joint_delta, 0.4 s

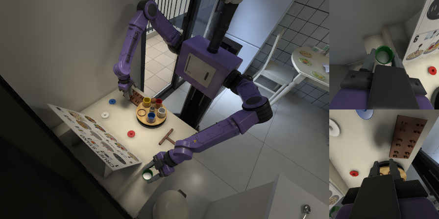R joints 143 20 8 107 -7 -51 91, 474 -250 115, -8 13 -99, -92 -39 2, 30. L joints 119 29 33 80 -66 -17 25, 723 214 151, 66 -24 -71, -35 -94 0, 48. Torso joints 717. Base. Camera 874 325 885, -51 -35 -79, -69 71 14

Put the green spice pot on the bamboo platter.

R365498436317500519533500 L470665704691611359164490 B500500500
